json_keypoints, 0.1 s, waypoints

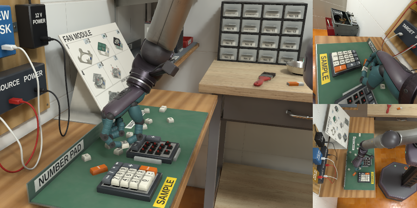R 488 223 59, -17 11 -98, 53 85 0, 5, tips 18 32 106, 18 61 108, 6 44 70, -10 41 62, -21 40 56. Base. Camera 106 791 398, 44 -83 -33, -88 -47 1
{"arm": {"points": [508.9, 209.9, 176.0, 481.4, 212.6, 58.5, 495.0, 234.2, 58.6], "thumb": [17.6, 31.9, 106.3], "index": [18.1, 60.7, 108.3], "middle": [6.1, 44.1, 69.7], "ring": [-9.9, 41.1, 61.7], "little": [-21.4, 39.7, 56.3]}, "base": [0.0, 0.0, 0.000]}

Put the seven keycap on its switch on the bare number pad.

{"arm": {"points": [509.0, 190.1, 175.0, 481.6, 184.8, 57.8, 487.2, 207.0, 57.7], "thumb": [17.4, 33.0, 105.3], "index": [18.7, 58.8, 107.6], "middle": [6.1, 43.6, 70.1], "ring": [-10.0, 40.3, 62.6], "little": [-20.8, 39.9, 56.9]}, "base": [0.2, -0.4, 0.000]}
